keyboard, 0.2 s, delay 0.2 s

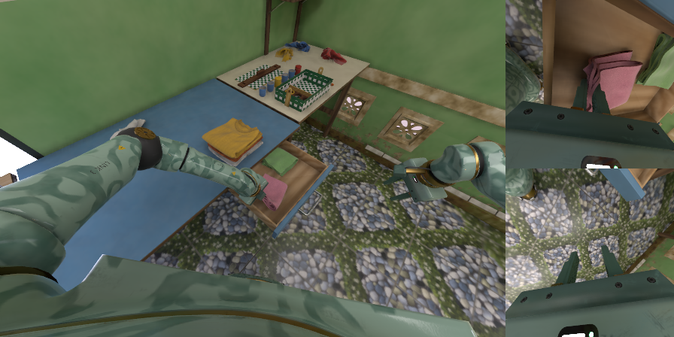R 449 483 260, -3 98 21, -10 -21 97, 42. L 28 649 329, 25 93 27, 63 -37 68, 10. Base. Head 9 54. Camera 1370, 0 81 58, 100 0 0

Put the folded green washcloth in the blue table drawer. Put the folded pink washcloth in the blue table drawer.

L> a3 r1 s3 i4 l4 z14
